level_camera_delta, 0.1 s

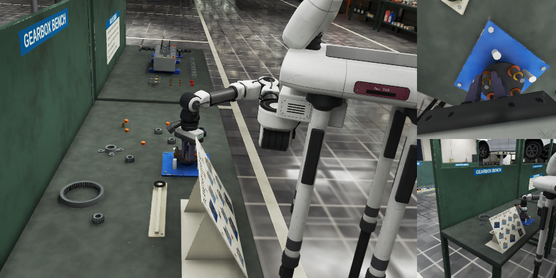R -30 721 1439, 0 100 0, -76 0 65, 23. Base. Camera 786, 3 41 91, 100 -7 0

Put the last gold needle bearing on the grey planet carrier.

R500488500 B500500500
